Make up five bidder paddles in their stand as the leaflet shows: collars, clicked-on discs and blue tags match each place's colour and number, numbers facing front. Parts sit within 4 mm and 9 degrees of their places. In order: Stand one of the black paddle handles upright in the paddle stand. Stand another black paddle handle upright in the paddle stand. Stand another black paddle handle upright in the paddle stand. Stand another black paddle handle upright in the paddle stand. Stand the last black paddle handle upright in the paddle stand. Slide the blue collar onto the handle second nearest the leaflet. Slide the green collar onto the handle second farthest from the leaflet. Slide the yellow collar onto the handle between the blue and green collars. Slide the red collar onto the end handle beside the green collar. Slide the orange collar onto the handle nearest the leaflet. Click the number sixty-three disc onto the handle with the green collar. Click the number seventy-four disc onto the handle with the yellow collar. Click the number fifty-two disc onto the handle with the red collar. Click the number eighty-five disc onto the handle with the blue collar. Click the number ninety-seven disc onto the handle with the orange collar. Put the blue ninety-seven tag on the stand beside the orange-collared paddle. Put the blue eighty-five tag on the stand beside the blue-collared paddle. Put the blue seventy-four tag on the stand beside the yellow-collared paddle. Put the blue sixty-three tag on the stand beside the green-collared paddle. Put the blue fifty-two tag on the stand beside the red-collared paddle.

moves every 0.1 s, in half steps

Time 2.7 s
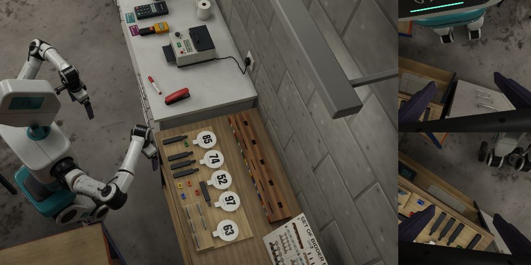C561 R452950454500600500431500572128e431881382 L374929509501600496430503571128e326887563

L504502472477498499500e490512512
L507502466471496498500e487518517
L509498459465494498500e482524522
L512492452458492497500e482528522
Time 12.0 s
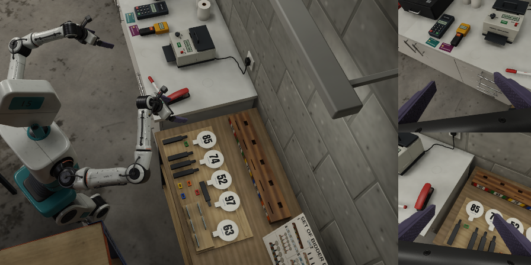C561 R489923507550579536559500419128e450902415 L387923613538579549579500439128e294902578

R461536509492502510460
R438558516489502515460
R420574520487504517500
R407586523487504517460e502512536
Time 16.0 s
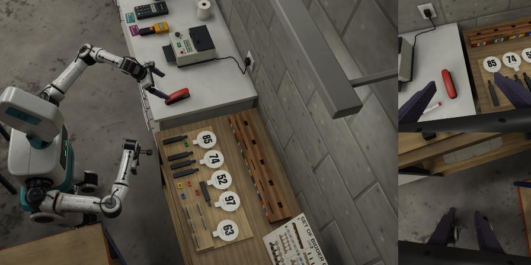C561 R436998460500600500486500401042e421928386 L474923539560579514523500403128e380902570

R500500502 L498500502 B500500483
L497500505 B502500494
R498500502 B509500500
R500500502 B520500501
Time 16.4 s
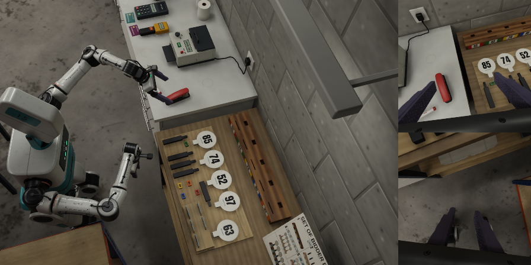C561 R437997457500600500483500401042e420928384 L477922535561579512520500402128e384902569

B533500500
L506504499500498500500 B544500500
B552500500
B558500500
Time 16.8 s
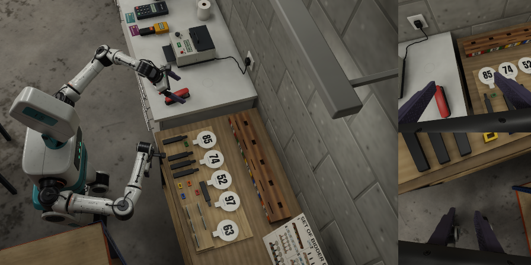C561 R455998458500600500483500401042e438928385 L496923536561578513521500402128e402902570

B562500500
B564500500
B563500500
B560500500
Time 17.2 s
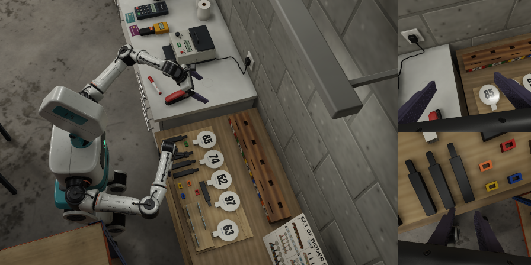C561 R483998460500600500483500401042e466928387 L524923538560579513521500402128e430902572

B554500500
B546500500
B537500500
B527500500
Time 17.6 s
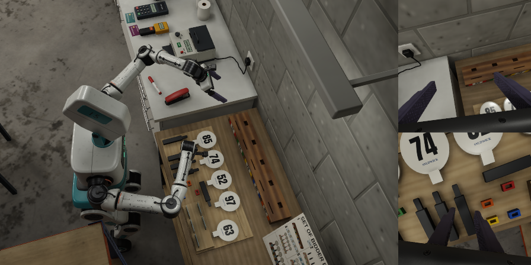C561 R504998461499600500483500401042e486928388 L545923539560579513521500402128e451902573

B515500500
B504500503
B499500513
B499500527
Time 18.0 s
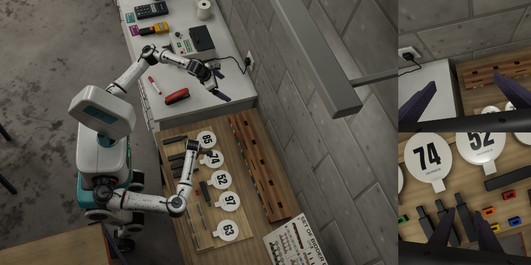C561 R507998463500600500484500401042e491928390 L547923541560579514522500402128e452902574

R500500502 B500500542
L501502504 B501500555
R498500502 L497500505 B501500564
B500500569
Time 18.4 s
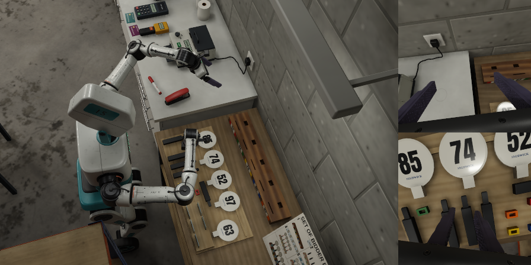C561 R505998481500600500500500400042e500928406 L531923565557579523537500407128e433902581

B500500571
R500500500 B500500570
B500500564
B500500555
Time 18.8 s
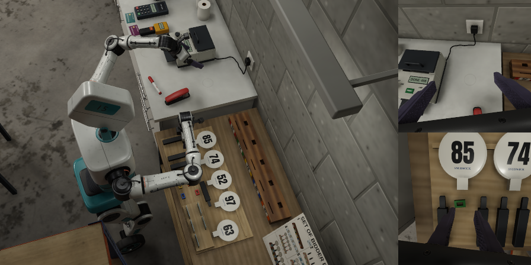C561 R498998501500600500519500402042e508928429 L508923588552579533554500416128e406902586

B500500543
L502500498 B500500530
R502500498 L503500497 B500500515
L503500497
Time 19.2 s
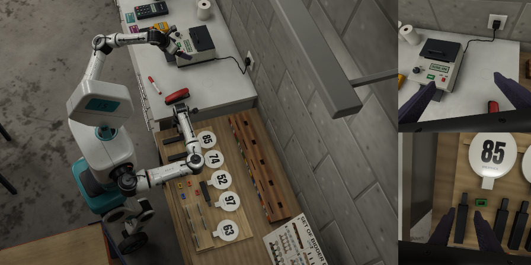C561 R492998512500600500531500405042e511928440 L492923600548578539563500423128e393902587

hold
hold
R500500500
hold
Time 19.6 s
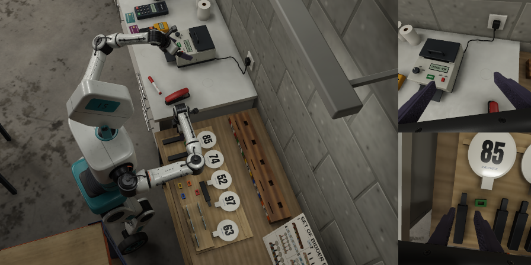C561 R492998512500600500530500405042e511928439 L492923600548579539563500423128e394902587

hold
R496514501
R491528504
R489536505500498500500
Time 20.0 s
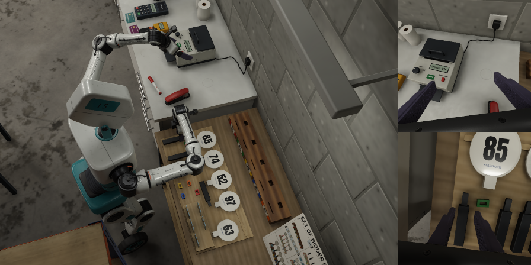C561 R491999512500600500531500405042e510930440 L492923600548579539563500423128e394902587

R493536504
R496532501
R498526500500500500460
R500516500502500500460
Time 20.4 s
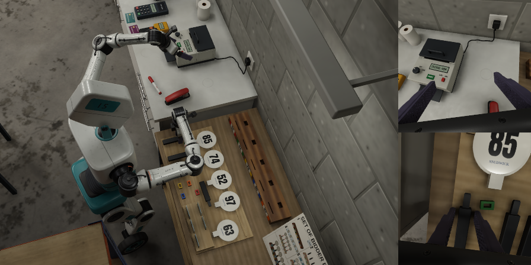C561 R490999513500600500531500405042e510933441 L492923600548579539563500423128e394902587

R500506500502500500460
R500500500500500500500
R500498500500500500467
hold
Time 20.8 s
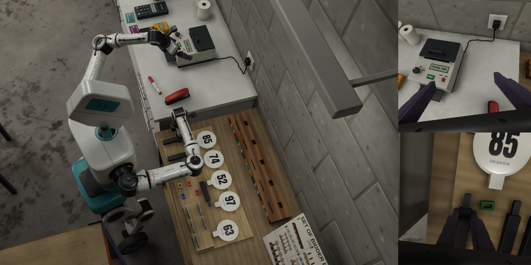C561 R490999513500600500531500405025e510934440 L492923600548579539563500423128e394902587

R500496500
R504478501500500498500
R514456499502500491500
R542442495508500472500
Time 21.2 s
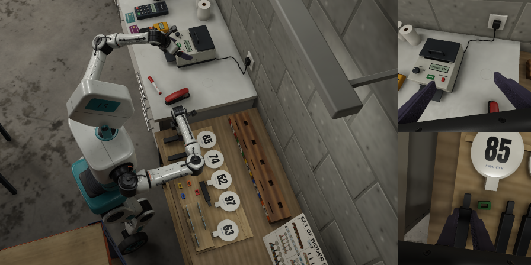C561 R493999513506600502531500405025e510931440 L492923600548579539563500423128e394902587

R574438490514500454500
R599440484518500443500
R615446483520502440500e513450456
R627452480519502438500e511464457
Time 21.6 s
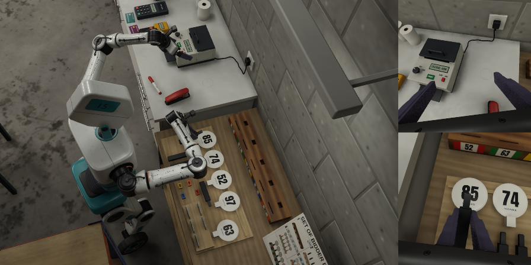C561 R515989509547587516531500405025e513920432 L492923600548579539563500423128e394902586

R634456477519500438500
R636460476521500438500
R636462476521500438500
R630464475519502436500
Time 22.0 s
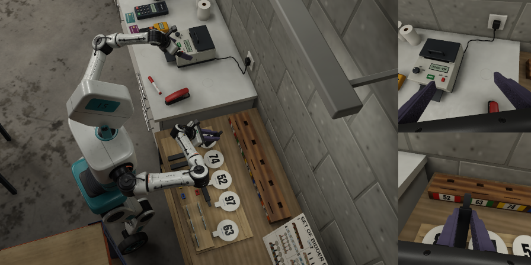C561 R545981504580554526531501405025e515919421 L492923600548579539563500423128e393902587

R620468476519502436500
R604470479519500438500
R586472481518500443500
R561478487515500456500e499530504
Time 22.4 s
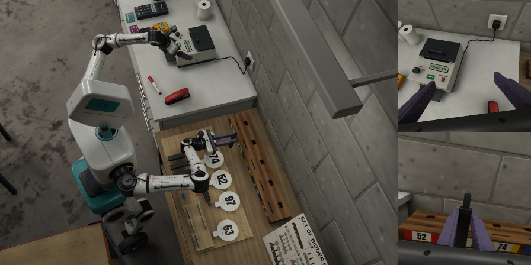C561 R564975500594515530530500405025e516926417 L492923600548579539563500423128e393902587

R537486492510500469500e498522511
R518492496505500485500e498512511
hold
hold
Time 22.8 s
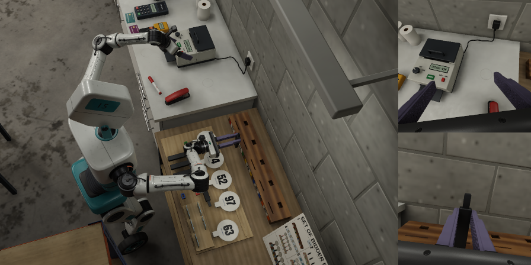C561 R569973499595500531531500405025e516928418 L492923600548579539563500423128e394902587

R498500500500500500500
R502500502
R518500506
R536502513
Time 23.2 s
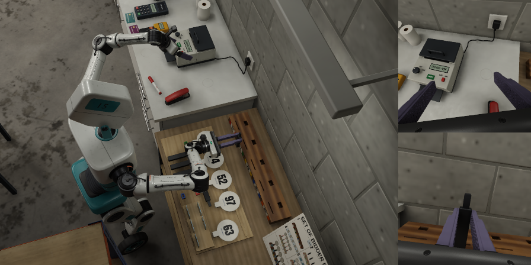C561 R572973500595500530530500405025e516929419 L492923600548579539563500423128e394902587

R555502519
R571502523
R577502524
R573502523
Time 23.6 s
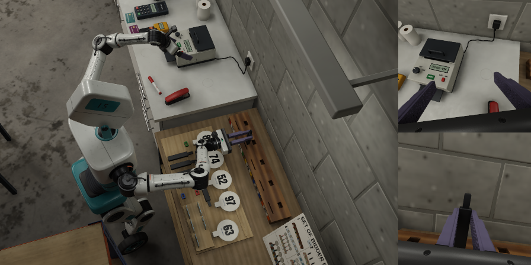C561 R587973505595500530530500405025e515930422 L492923600548579539563500423128e394902587

R555504519e496506528
R536508513
R520514506
R506520501
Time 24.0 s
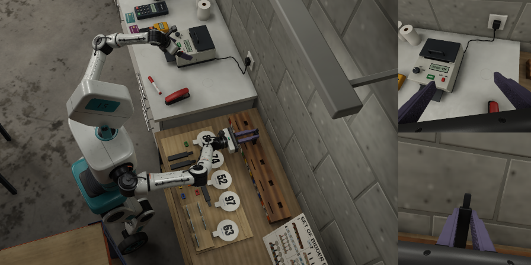C561 R594976507595500531531500405025e514932426 L492923600548579539563500423128e394902587

R500522500
R500522500
R498518500
hold
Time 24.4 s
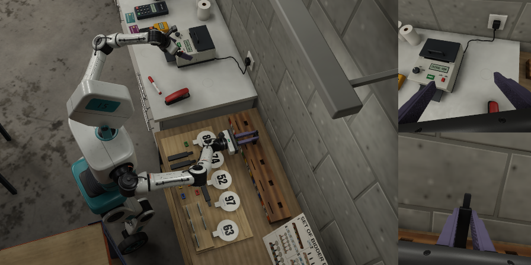C561 R594979507595500531531500405025e514935428 L492923600548579539563500423128e394902587

hold
R498510500
R498520500
R498524500e496526501
R498522500498500500517e496526499
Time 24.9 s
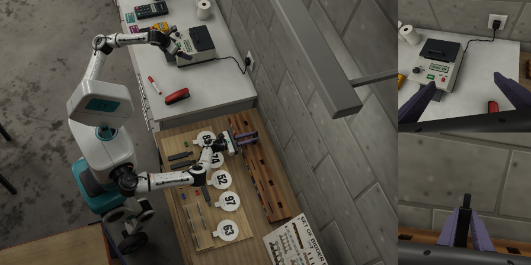C561 R594982507595500530530500405025e513938428 L492923600548579539563500423128e394902587

R498514500e497514497
hold
hold
R498498498
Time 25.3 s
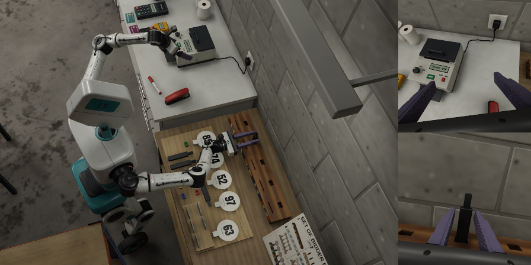C561 R594984507595500531531499405042e513940428 L492923600548579539563500423128e393902587

R480498494
R461496488500500502488
R443498484497500513500
R433504482491500526500
